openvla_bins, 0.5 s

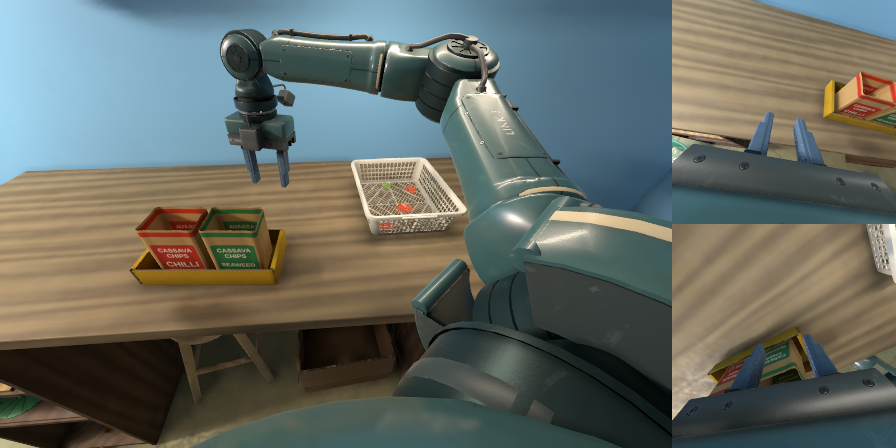R -135 -94 509, -1 77 64, 97 16 -17, 54. L -522 56 298, -2 6 100, 100 -3 2, 30. Base. Head -41 40. Camera 411, 0 -77 -64

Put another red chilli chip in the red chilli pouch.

224 105 175 129 154 151 124 128 128 128 128 128 128 69 128 128 128 128 128
